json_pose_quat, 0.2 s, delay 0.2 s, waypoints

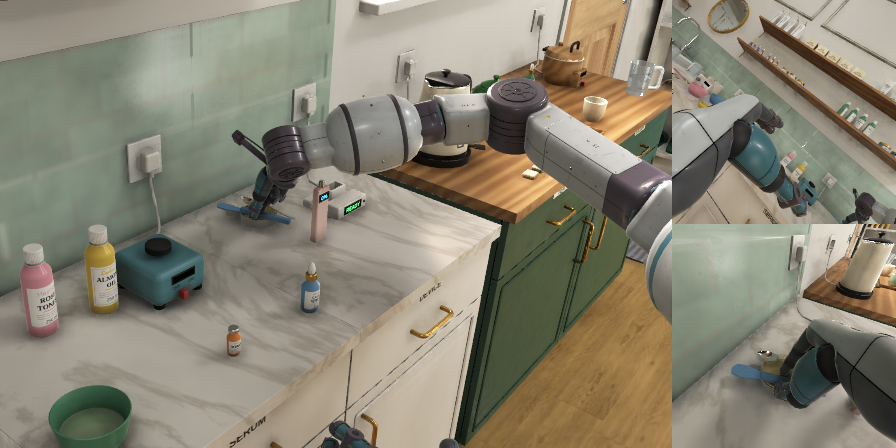R 759 -796 44, 37 -19 -91, -52 -85 -3, 6, tips 22 39 153, 24 76 155, 9 55 85. L 653 93 218, 20 -98 -4, -93 -18 -33, 119, tips 21 13 152, 30 -130 154, 6 -130 154. Camera 838 690 816, -14 -87 -47, -99 13 7
{"right": {"position": [0.759, -0.796, 0.044], "rotation": [0.043, 0.939, -0.268, 0.212], "gripper": 0.006, "thumb": [0.022, 0.039, 0.153], "index": [0.024, 0.076, 0.155], "middle": [0.009, 0.055, 0.085]}, "left": {"position": [0.653, 0.093, 0.218], "rotation": [0.341, 0.473, -0.543, 0.605], "gripper": 0.119, "thumb": [0.021, 0.013, 0.152], "index": [0.030, -0.130, 0.154], "middle": [0.006, -0.130, 0.154]}}

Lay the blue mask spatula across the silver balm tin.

{"right": {"position": [0.758, -0.792, 0.076], "gripper": 0.007, "index": [0.023, 0.079, 0.155], "middle": [0.009, 0.055, 0.088]}}
